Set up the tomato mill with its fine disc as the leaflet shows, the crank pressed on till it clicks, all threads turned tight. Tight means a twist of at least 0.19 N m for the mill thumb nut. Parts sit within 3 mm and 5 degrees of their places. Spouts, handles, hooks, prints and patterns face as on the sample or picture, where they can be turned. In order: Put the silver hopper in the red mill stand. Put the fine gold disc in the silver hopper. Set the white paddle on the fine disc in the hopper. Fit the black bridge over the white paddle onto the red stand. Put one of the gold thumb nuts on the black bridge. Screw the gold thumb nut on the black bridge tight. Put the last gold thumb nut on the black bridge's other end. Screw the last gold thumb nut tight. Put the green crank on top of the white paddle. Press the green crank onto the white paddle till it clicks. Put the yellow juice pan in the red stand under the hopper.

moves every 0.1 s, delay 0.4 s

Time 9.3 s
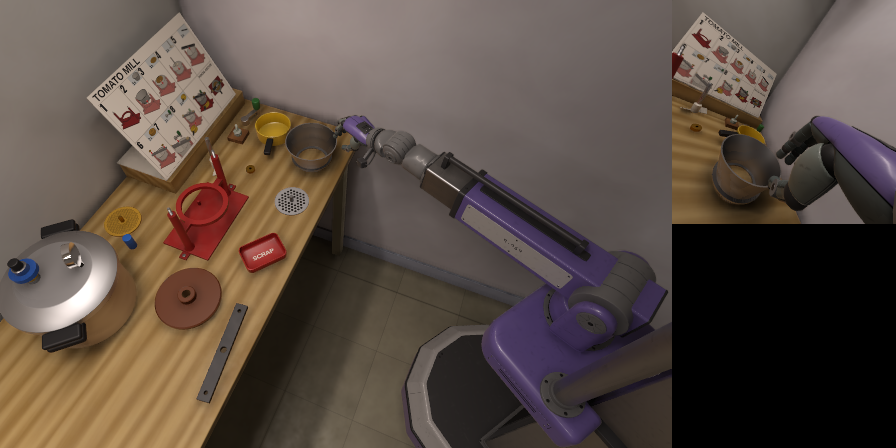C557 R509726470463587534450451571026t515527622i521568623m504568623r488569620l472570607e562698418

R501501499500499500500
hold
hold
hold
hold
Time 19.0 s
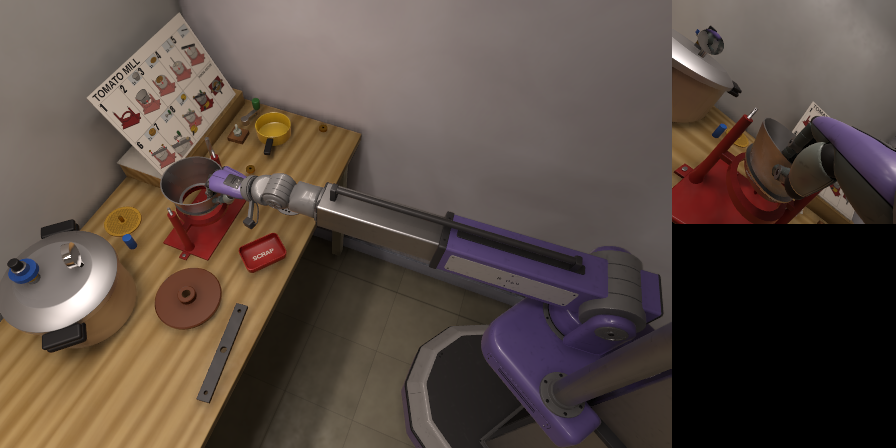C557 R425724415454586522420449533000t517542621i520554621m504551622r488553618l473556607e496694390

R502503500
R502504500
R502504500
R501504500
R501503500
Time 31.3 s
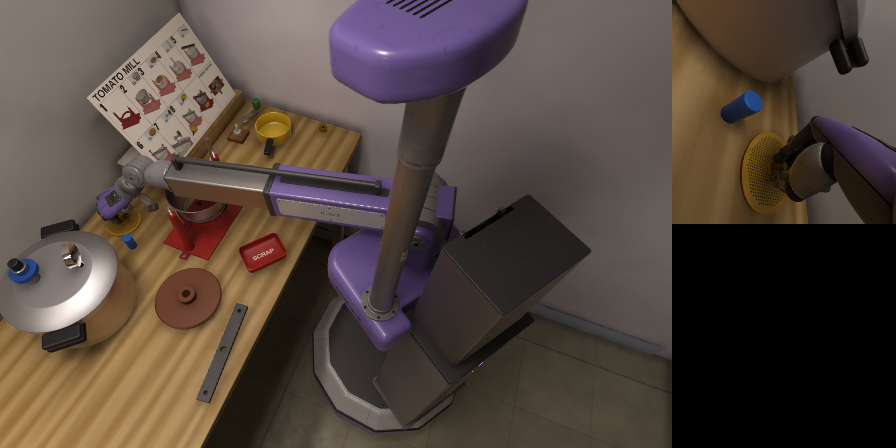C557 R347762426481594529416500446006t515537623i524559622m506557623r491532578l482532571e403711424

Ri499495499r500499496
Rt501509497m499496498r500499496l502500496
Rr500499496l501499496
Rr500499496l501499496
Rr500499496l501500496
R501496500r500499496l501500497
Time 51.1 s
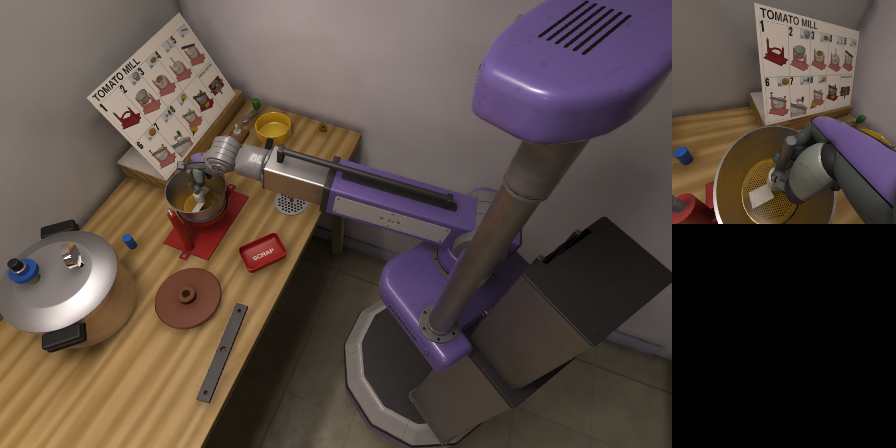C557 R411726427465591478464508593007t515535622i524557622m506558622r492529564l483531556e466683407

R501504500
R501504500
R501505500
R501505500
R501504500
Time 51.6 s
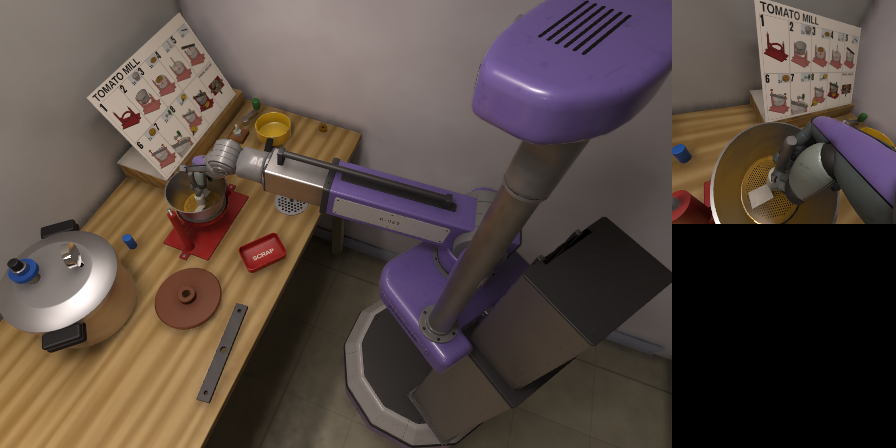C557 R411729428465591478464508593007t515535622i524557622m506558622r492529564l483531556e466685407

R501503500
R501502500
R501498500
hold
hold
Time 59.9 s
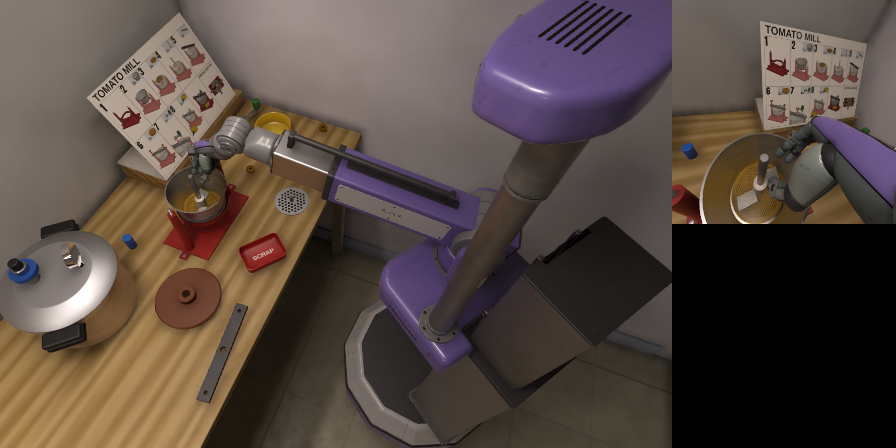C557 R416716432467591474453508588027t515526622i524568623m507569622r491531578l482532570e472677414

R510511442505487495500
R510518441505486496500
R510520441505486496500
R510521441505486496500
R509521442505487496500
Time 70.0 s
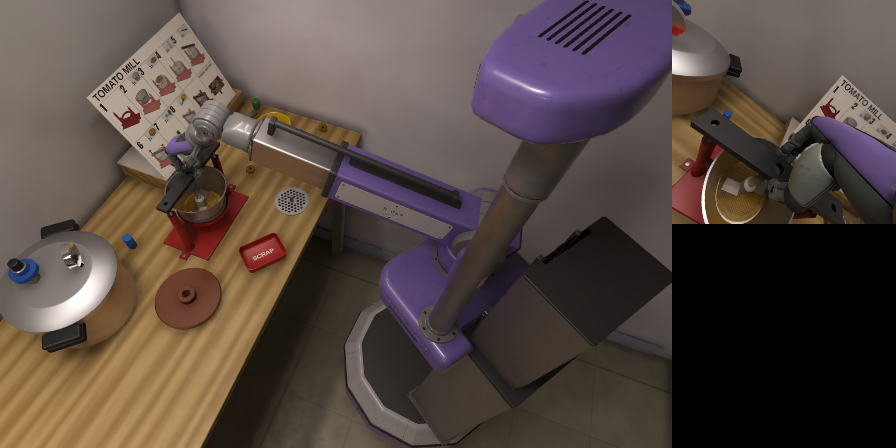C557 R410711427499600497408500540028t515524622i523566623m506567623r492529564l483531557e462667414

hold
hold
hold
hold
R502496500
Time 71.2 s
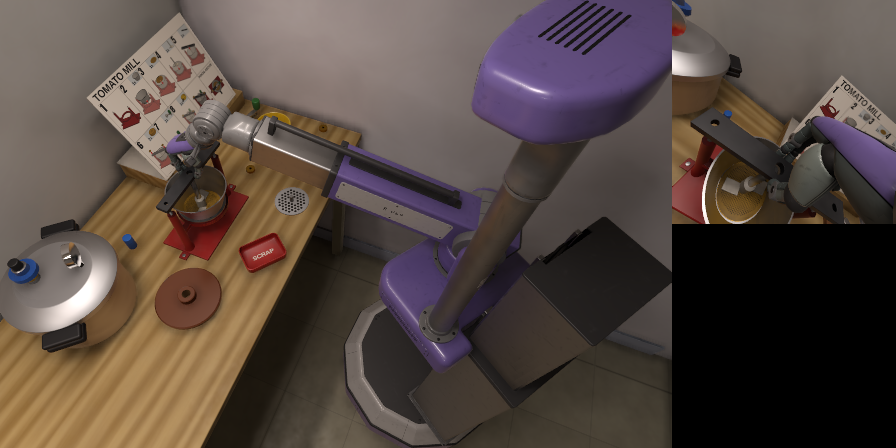C557 R410711427499600497408500540028t515524622i523566623m506567623r492529564l483531557e462667414

R500498502499500496500
R499498503499500495500
R500499502499500496500
R500499502
R501499501499500499500
hold
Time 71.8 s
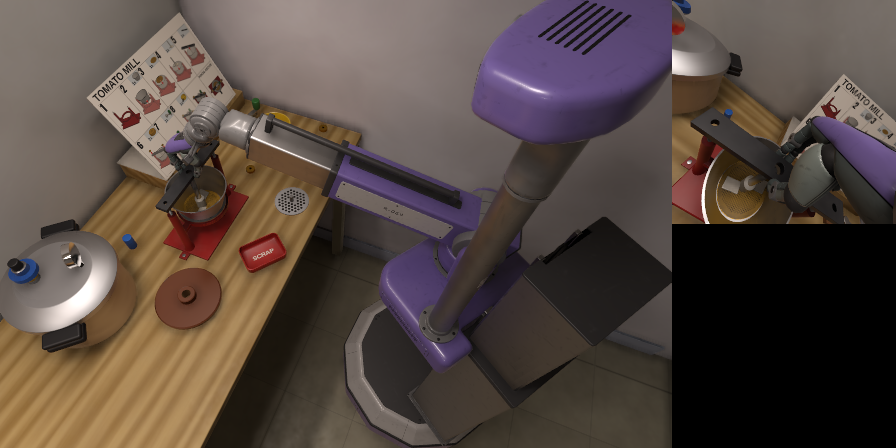C557 R410711428501600497408502540028t515524622i523566623m506567623r492529564l483531557e460666414

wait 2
R501500499
R501501498
R502502498
R502503499
R501504500
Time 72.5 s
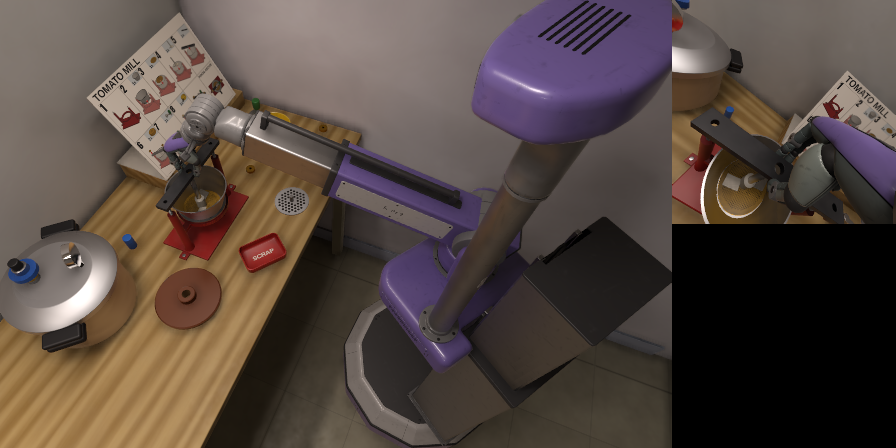C557 R410711428505600495408507540028t515524622i523566623m506567623r492529564l483531557e458665416

R501504501
R501504501
R502505500
R502505500
R502505500
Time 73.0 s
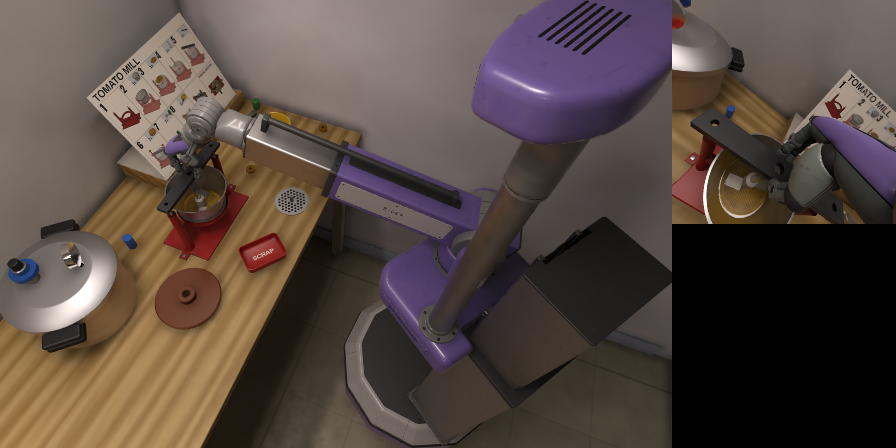C557 R410712428505600495408506540028t515524622i523566623m506567623r492529564l483531557e458666415

R501504500
R501504500
R501504500
R501504500
R501504500
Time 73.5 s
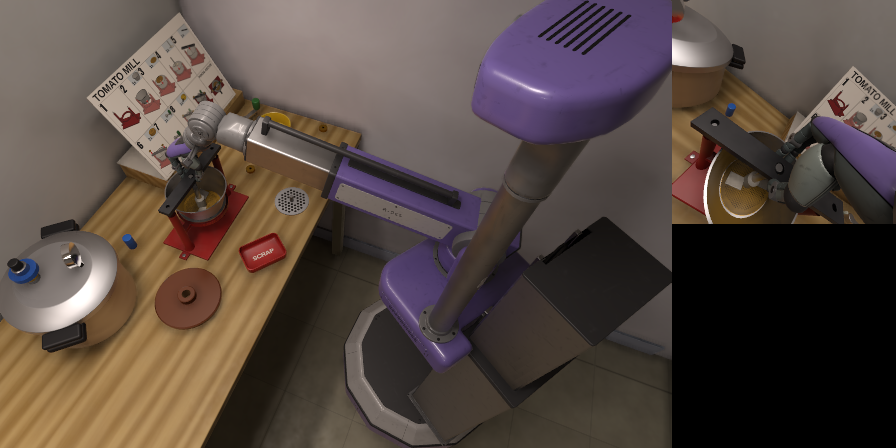C557 R410715428505600495408507540028t515524622i523566623m506567623r492529564l483531557e458669415

R501504500
R501504500
R502505500
R502505500
R501504500
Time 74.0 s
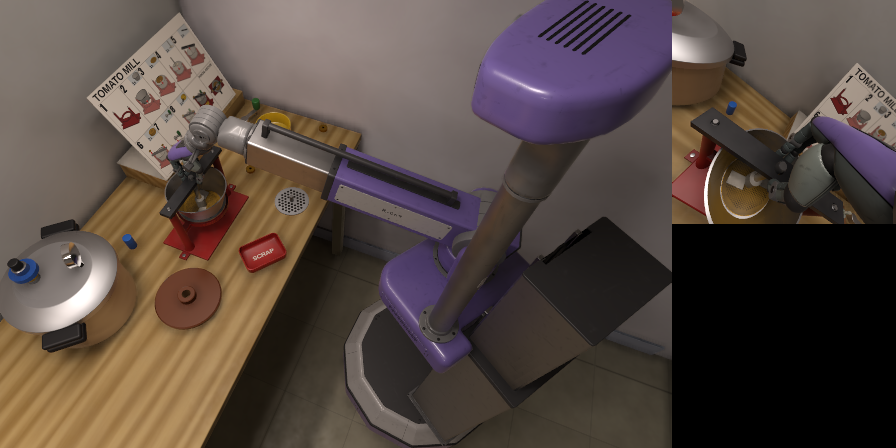C557 R410718428505600495408507540028t515524622i523566623m506567623r492529564l483531557e458671415

R501502500
R501499500
hold
hold
hold
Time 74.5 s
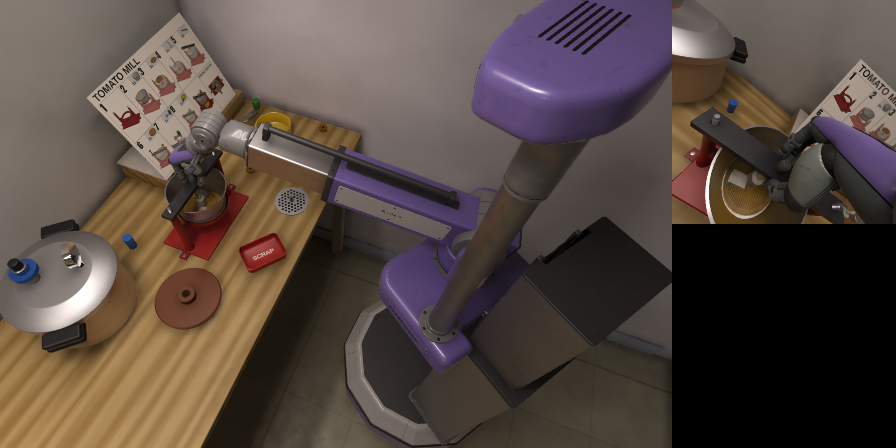C557 R410721428505600495408506540028t515524622i523566623m506567623r492529564l483531557e459673415

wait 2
Rt501509498i500495499m500496499
Rt501504499i500498499m500498499r500500499
Rt500499500i500501500m500501500r500499500l500499500
Rr499500500l499500500
Rt500499500i500501500m500501500r500501500l500501500
Rt500499500m500501500r500501500l501501500
Rt500498500i500502500m500502500l501500500
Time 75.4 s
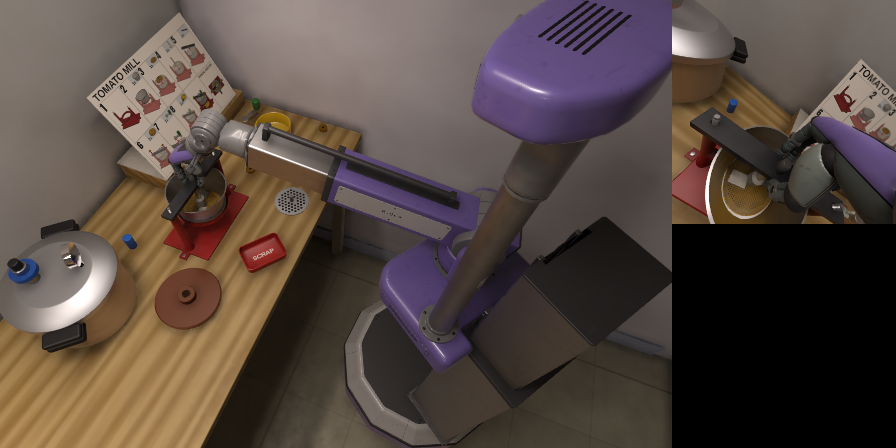C557 R410721428505600495408507540028t515524622i523567623m506567623r492529564l483531557e458673415

Rt500495500i500506500m500506500r500500502l500499503
Rt500493500i500510500m500509500r499501507l499500505
Rt500496500m500507500l500500506
Rt500499500r499502508l500501509
Ri500501500r500501507l500501509
R501498500r500501503l500500505
R501493500r500500502l500501503
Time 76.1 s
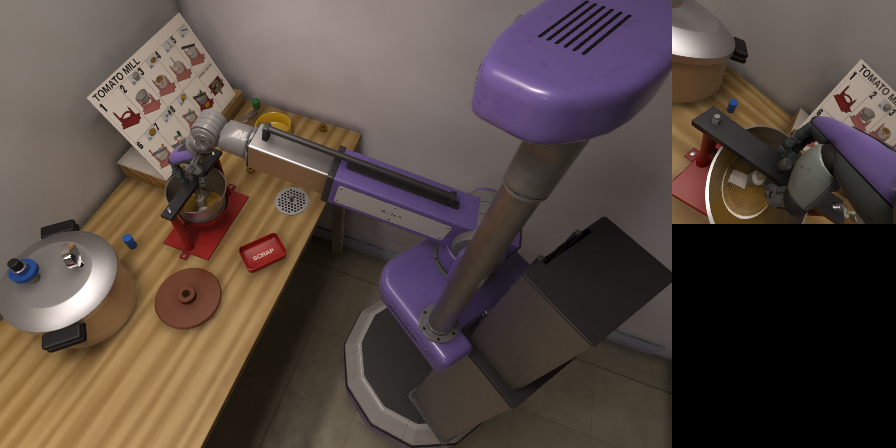C557 R410721428505600495408507540044t514517622i523576623m506576623r492530569l482531560e458673415

R501485500l500501502
R501473500r500500501
R502462501
R508462513500501500500l500500501
R517472529500503500500
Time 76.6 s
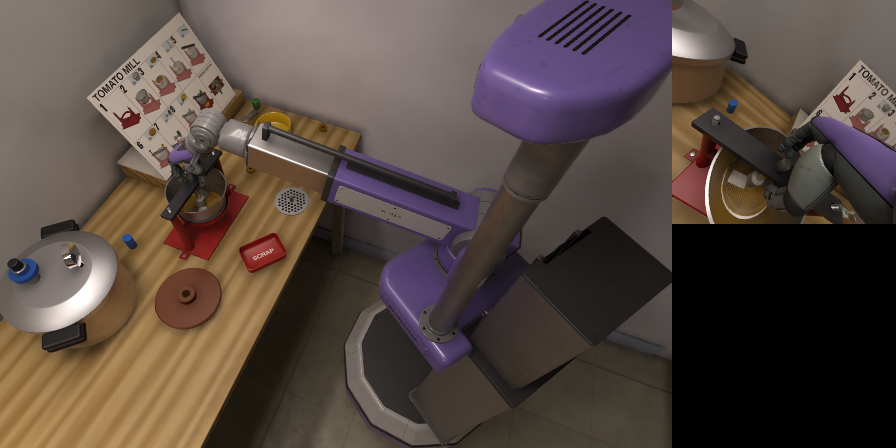C557 R410720428505600495408507540047t514517622i523578623m506578623r491531577l482531568e458673415

R525486543501504501500
R528494549502504502500
R529501551502504502500
R529504551502505501500
R529510550502505501500
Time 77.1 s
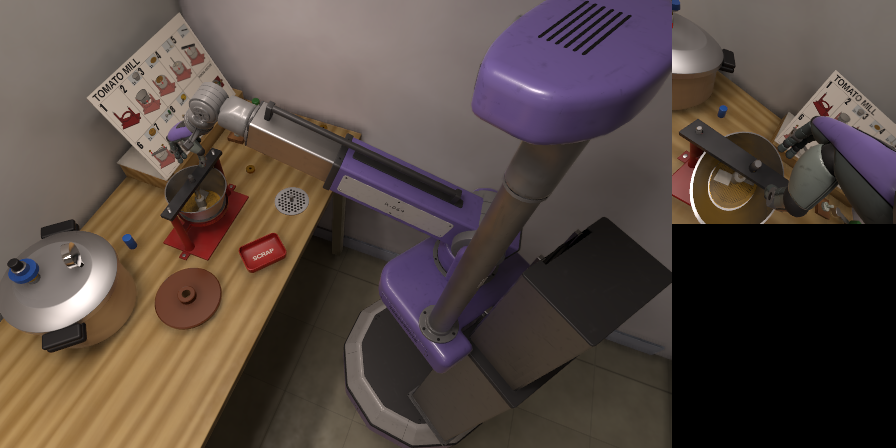C557 R414705435505600495409506542047t514517622i523578623m506578623r491531578l482532570e460661419

R527516547502504501500
R525526543502504501500
R522535537
R518545529501503501500
R513550522
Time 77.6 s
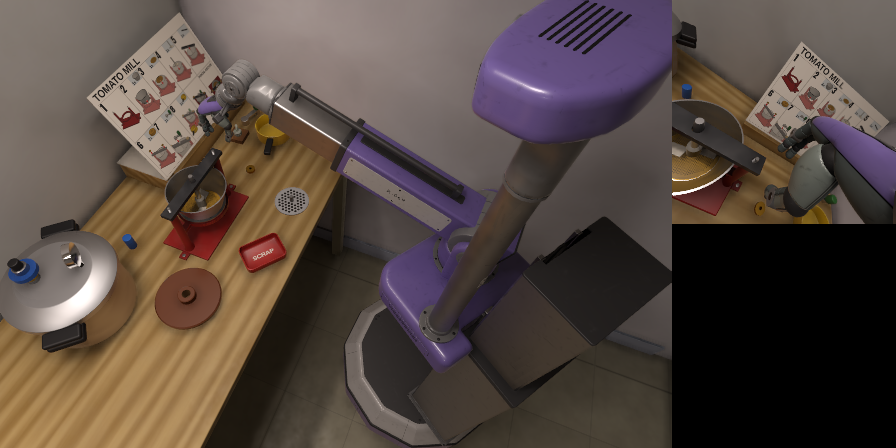C557 R427707458502600498413503549047t514517622i523578623m506578623r491531578l482532570e473662436

R510554515501502500500
R507555509501501500500
R505555504
R503552502
R502544500
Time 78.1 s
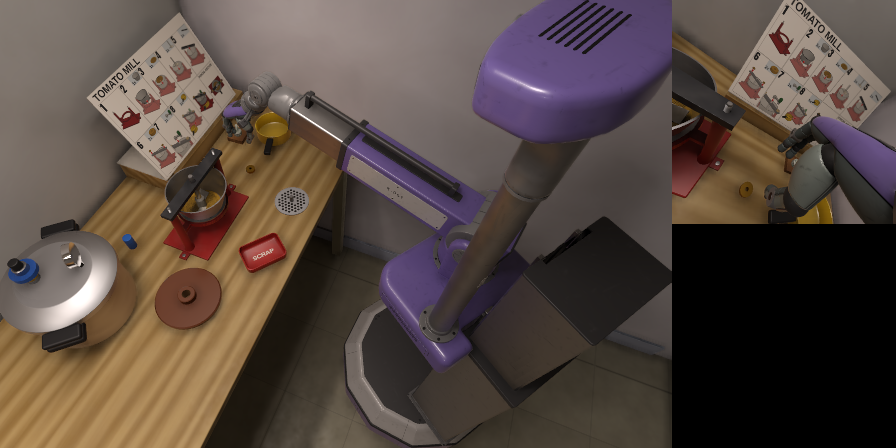C557 R436727474500600499415501552047t514517622i523578623m506578623r491531578l482532570e482678448

R501532500
R501519500
R501508500
R501501500
hold
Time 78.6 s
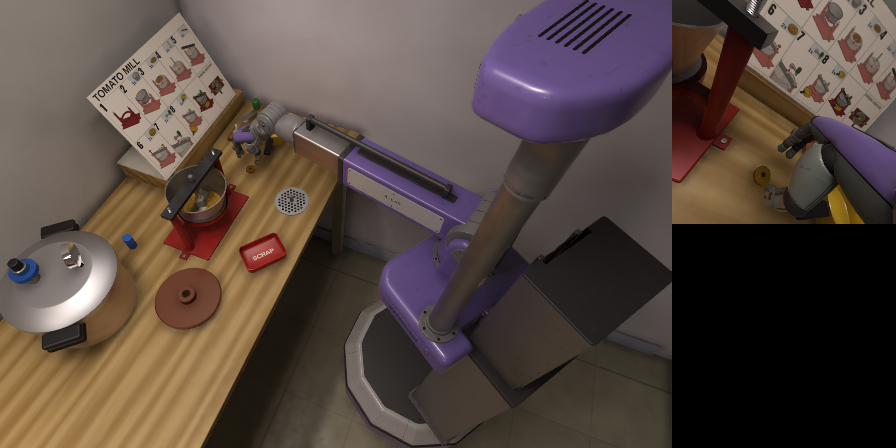C557 R437752475501600499415501553047t514517622i523578623m506578623r491531578l482532570e483699450

hold
R501509499
R501519499t501502500m500498500
R501523499t501505500i500497500m500495500
R501518500m500495500
R501509500t500505500i500494500m500495500
Rt500504500i500493500m500495500
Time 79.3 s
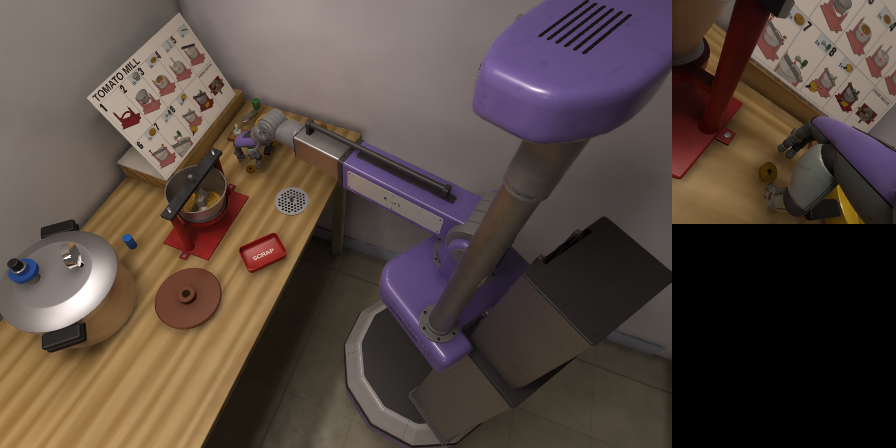C557 R437757475500600500415501553047t514517622i523578623m506578623r491531578l482532570e483705450

Rt500504500i500492500m500495500
Rt500505500i500493500m500495500
Rt500506499i500493499m500495500
Rt500507499i500492499m500495500
Rt500503499i500496499m500495500
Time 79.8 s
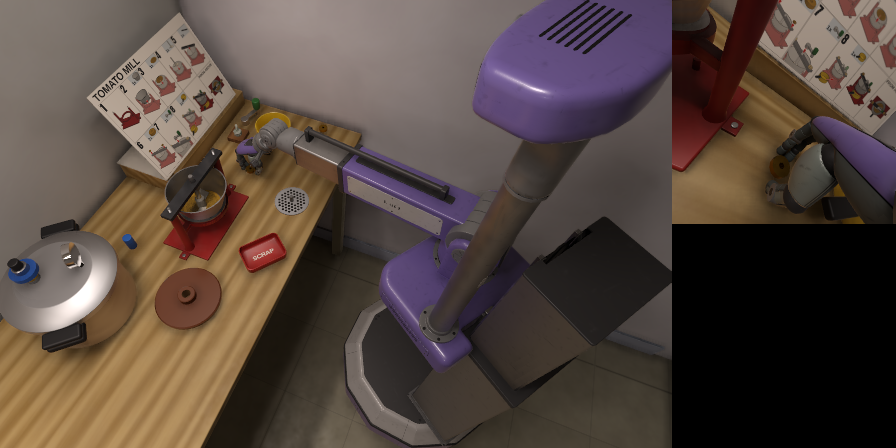C557 R437764475501600499415501553035t515521623i523572623m506571623r491531578l482532570e483711449

Rt500504499i500499500m500499500
Rt501512497i499496499m500496498r500499497l501500499
Rt502519494i499493498m500493496r500499496l501499496
Rt502520494i499491498m500492497r500499496l502499496
Ri499490498m499491497r500499496l502499496
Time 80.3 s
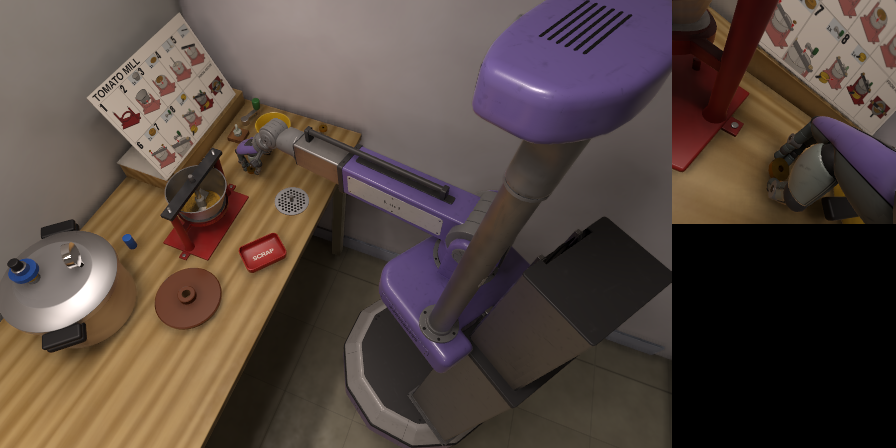C557 R437764475501600499415501553025t515524622i524564623m506565623r491531578l482532570e483711449

Ri498490498r500499496l502500496
Rr500499496l501499496
Rr500499496l501499496
R501492500r500499496l500499496
R501480500r500499496
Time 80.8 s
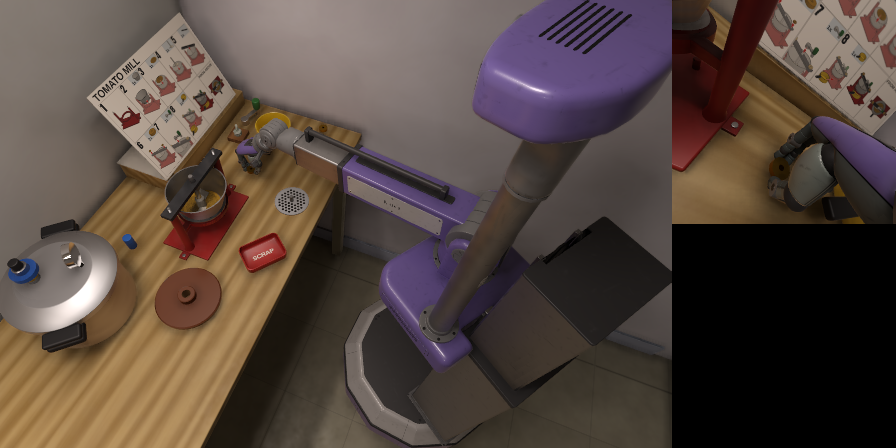C557 R437764475501600500415501553022t515527622i524564623m506565623r492530574l483531566e483711449

R501470500r500499496l500501498
R501468500r500500496
R501475500
R501485500
Rr500500497l500500499
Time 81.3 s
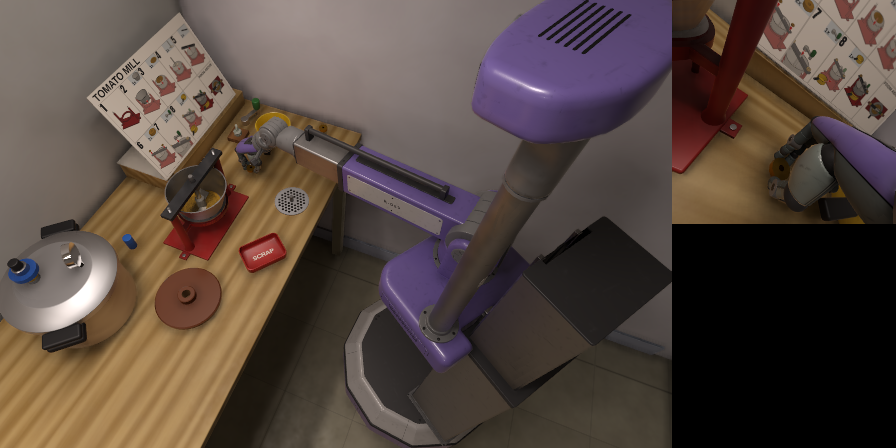C557 R437761475500600500415501553022t515526622i524563623m506564623r492528569l484530559e483709449

R501498500
hold
hold
R501485500t501516495i499492498m500492497r500501498
R501470500t501514496i499493498m500493497
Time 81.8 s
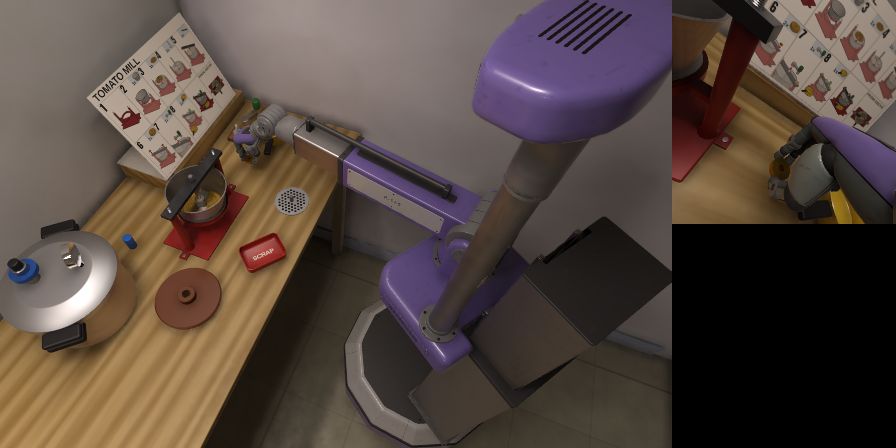C557 R437752475501600500415501553022t515526622i524563623m506564623r492528565l483531557e483701449

R501454499t501513497m500494498
R500447497500499500500t501512497
R498441493500497500500t501511497i499494499
R495441488500495500500m500495498
R492444481500491500500
R488449474500487501500t502510497
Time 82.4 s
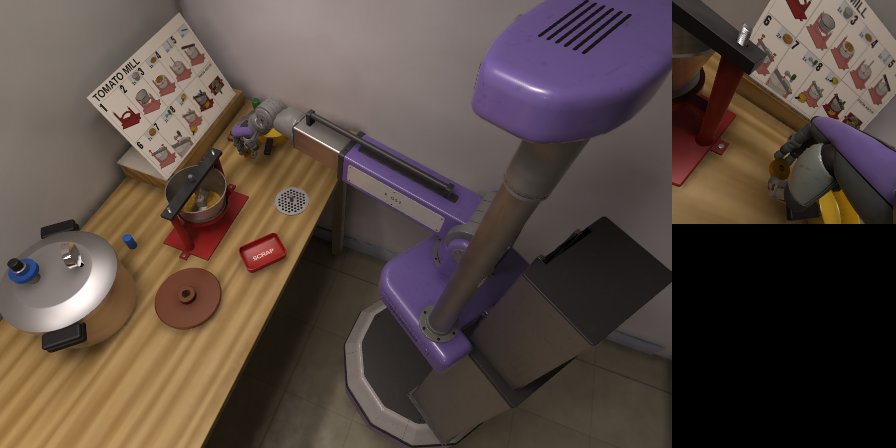C557 R437743475500600500415501553023t515526622i524563623m506564623r492529564l483531556e483693449

R485458467499483501500i499495499
R482467462499481501500
R481477459499480500500
R480485458499479500500t501510498
R481491459499479500500
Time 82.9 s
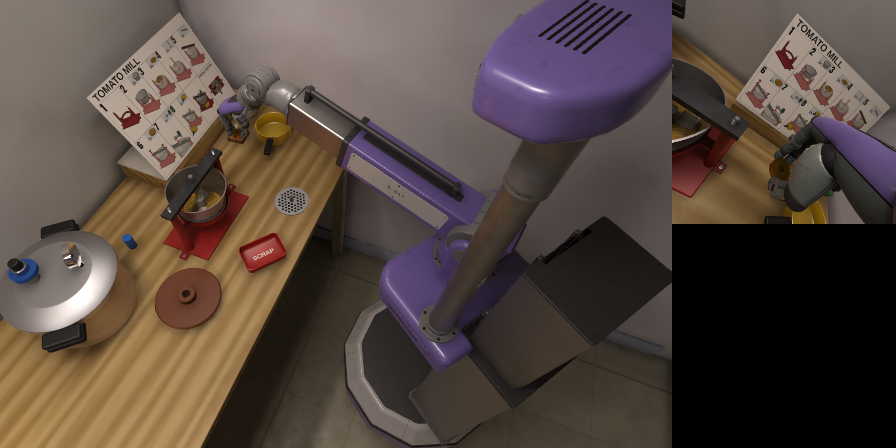C557 R434716468500600500410500543023t515526622i524563623m506564623r492529564l483531556e481671446

R481494459499479501500
R481495458499480501500
R480495458499480501500
R480495458499479500500
R480496459499479500500
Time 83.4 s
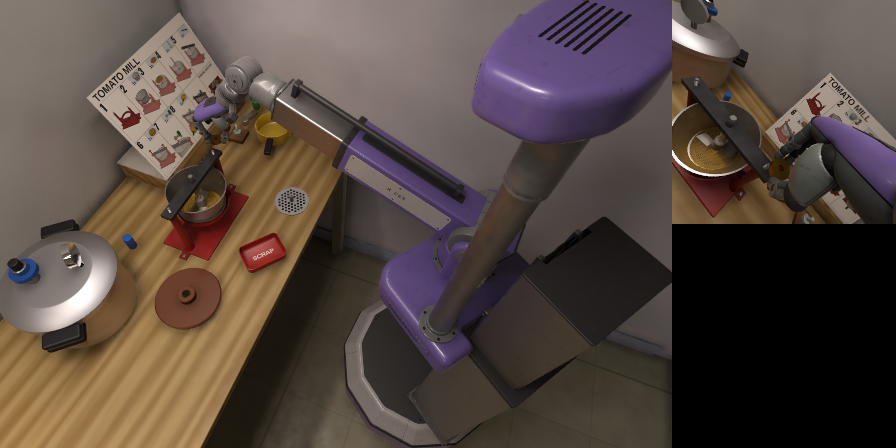C557 R424705449500600500401501512023t515526622i524564623m506564623r492529564l483531556e473662439

R481496459499480500500
R481497459499480501500
R480497458499479501500
R480500459499479500500
R482506461499481500500
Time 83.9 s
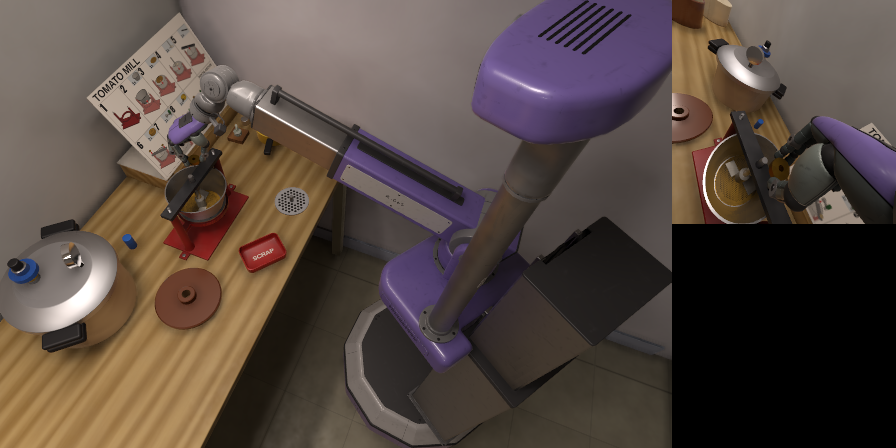C557 R414704431500600499402500480023t515526622i524564623m506564623r492529564l483531556e462660430

R484514465499483500500
R489520476499488500500
R495522487499494500500
R499515495
R501507499500499501500
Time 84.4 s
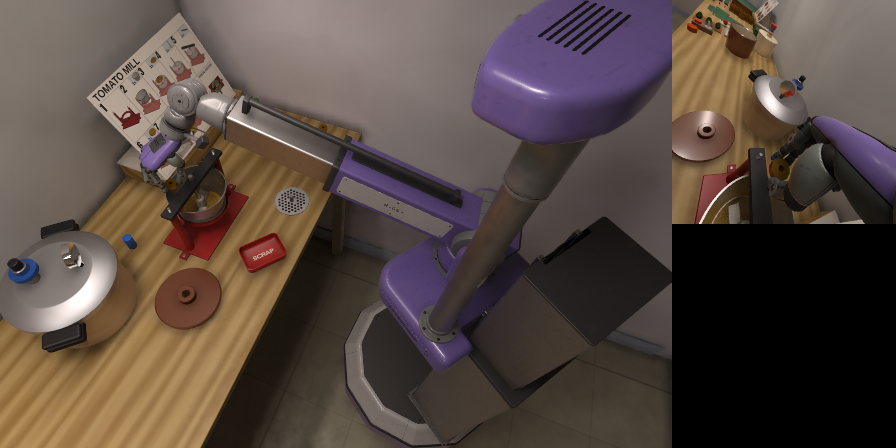C557 R403704410501600499416500446023t515526622i524564623m506564623r492529564l483531556e448660421

R501500500
R502498500500500500500
R501498500
hold
Rt500510498m501496499
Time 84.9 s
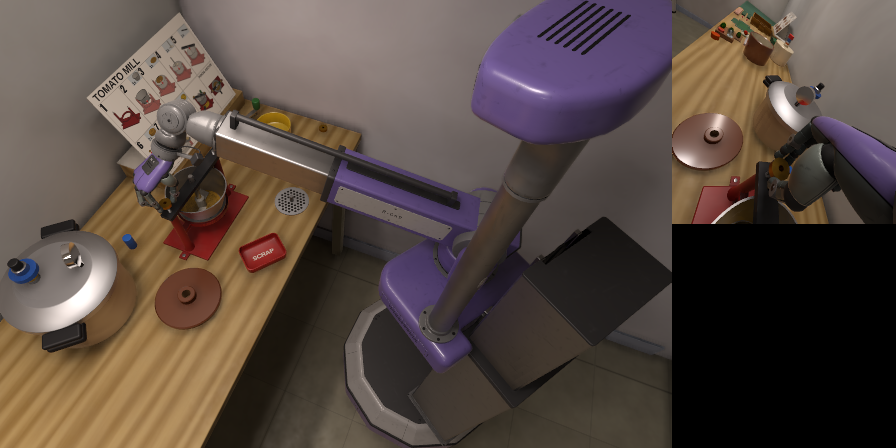C557 R400712403501600498423499437023t515526622i524564623m506564623r492529564l483531556e442667418

R502499500
R503500499
R503502498501500500500
R503503499
R502504500
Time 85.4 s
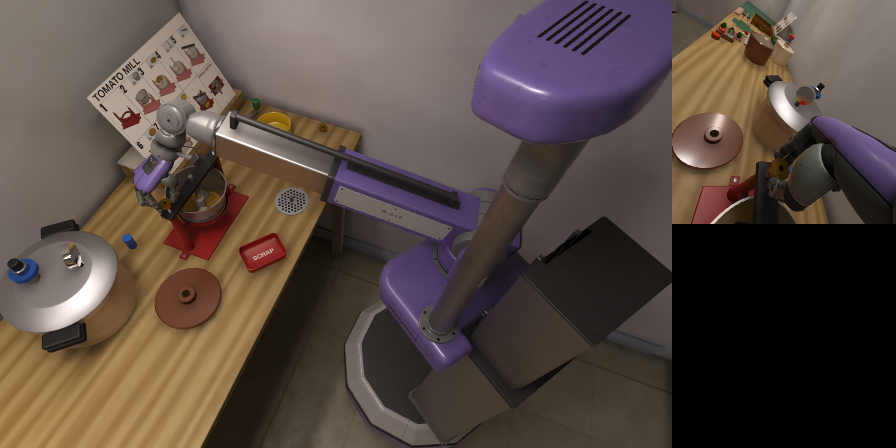C557 R400712403501600498423499437023t515526622i524564623m506565623r492529564l483531556e442667418

R501504500
R501504500
R501504500
R501505500
R501505500
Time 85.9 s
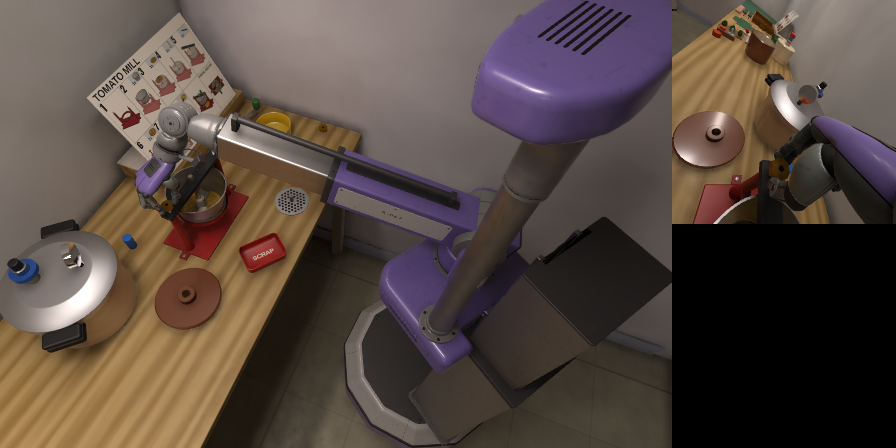C557 R400714403501600499423500437023t514526622i524564623m507565623r492529564l483531556e443668417

R501503500
R501501500
R501499500t502510497
hold
hold
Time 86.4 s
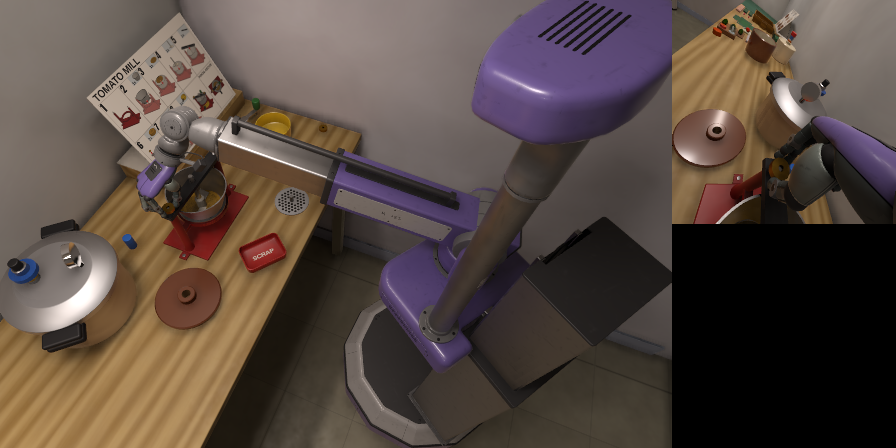C557 R400716403501600499423500437023t514526623i524564623m507565623r492529564l483531556e443670417

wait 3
R501499501500508500500
R501499501500519500500
R501499501500536499500
R501499501501551499500
R501499501501559499500
R501499501502559500500t501507498i499496499
R501499501502547500500t500502500i500499500m500499500r500500499
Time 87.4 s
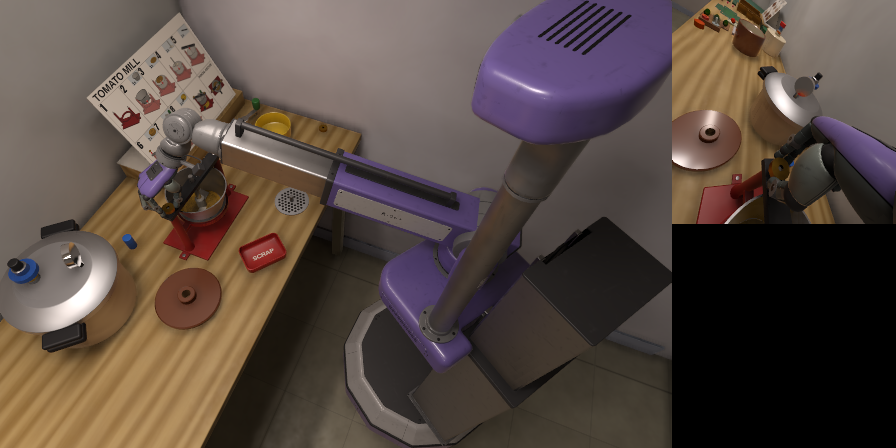C557 R400716403501600498414500450023t515526622i524564623m507565623r492529564l483531556e445670415

R501499501501533500500t500499500i500501500m500501500r500500501
R501499501501517500500r499500500
Ri500501500m500501500r500500499
Rt500499500i500501500m500501500r500500499
Rt500497500i500503500m500503500
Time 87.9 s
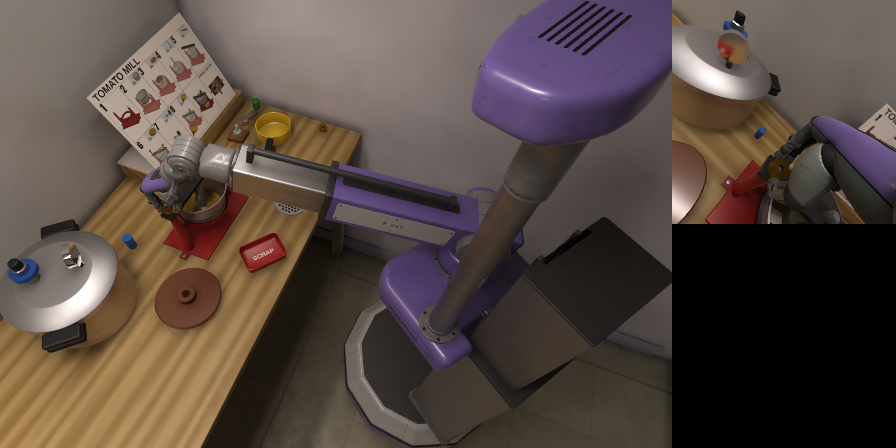C557 R400716403501600498405502532025t515525622i524564623m507565623r492529564l483531556e452670396

Rt500494500i500508500m500508500r500500503l500500503
R500499500t500492500i500511500m500511500l500500508
R496499502501500501500i500510500r499501509l500500506
R491499502501499502500t500498499i500505499l500501509
R487499498501496501500t500501500m499502500r499501504
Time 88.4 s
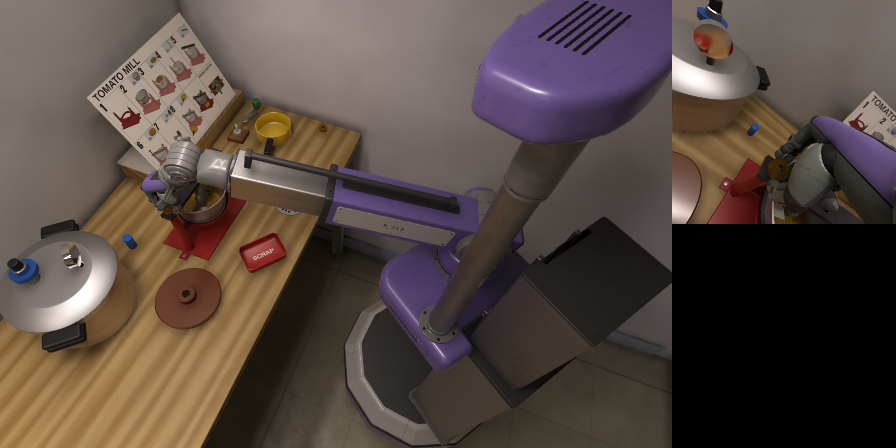C557 R400716403501600499409502542030t515522622i524567623m507568623r492529564l483531556e451670393

R486499495501494500500r500501503
R485499494500492500500r500501503l500502504
R486499498500492501500t500507499r500501503l500501502
R487499503500492501500t499509498l500501502
R490499507500492501500t497510498l500500502
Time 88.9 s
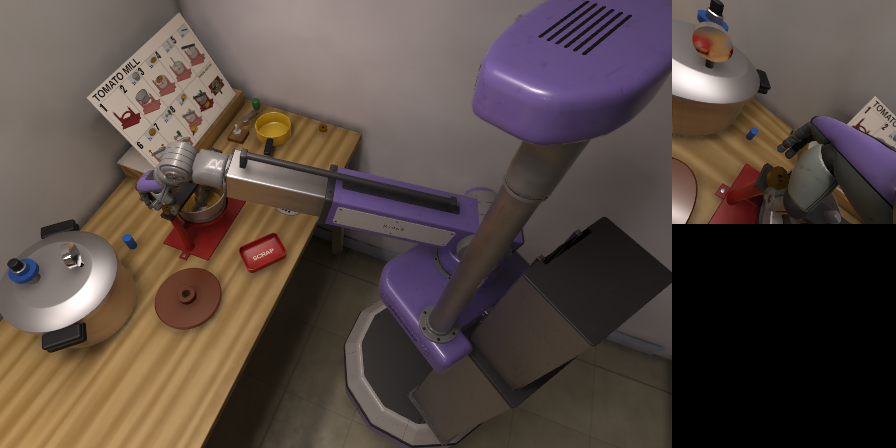C557 R396716403500600500408500539050t514512623i524578623m506578623r492530574l482531567e449671393

R493499510500492500500
R497499512500492500500t493505499
R502500513500491500500t492501500
R506500511500491500500t492497501
R510500508500491500500t494494501
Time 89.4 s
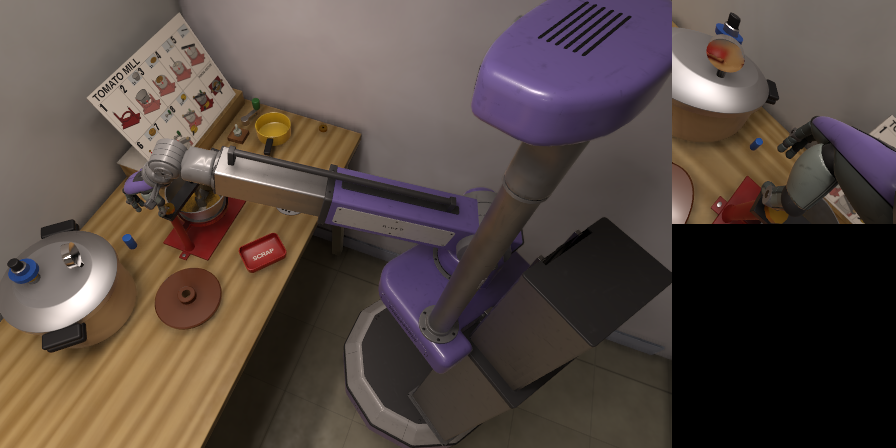C557 R390716403500600500404500527044t520519621i524578623m506579623r492531578l482532570e443670395

R513500504500492500500t497491501
R515500499500492500500t500491501
R514500494500492500500t502491501
R512499490500492500500t504492501
R509499487500492500500t506495501
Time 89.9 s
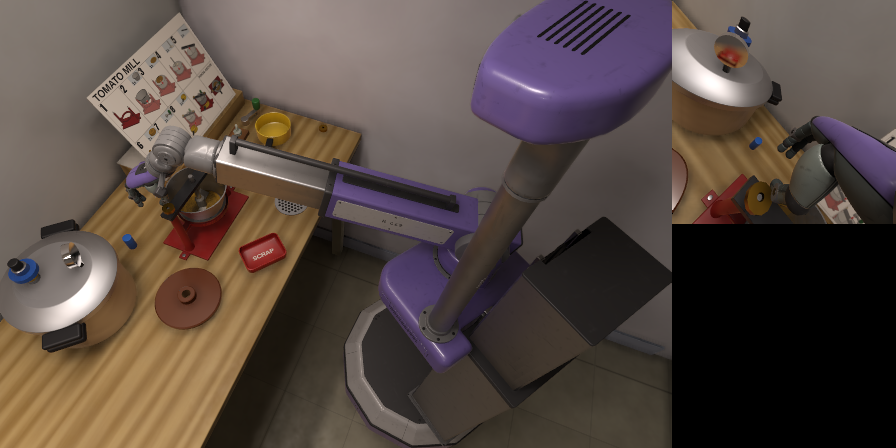C557 R391716407500600500401500513039t511524621i524578623m506579623r492531578l482532570e443670402

R505499485499492500500t507498501
R500499484499492500500t508501501
R495499485500493500500t507503500
R491499488500493501500t505505500
R489499493500492501500t502507499
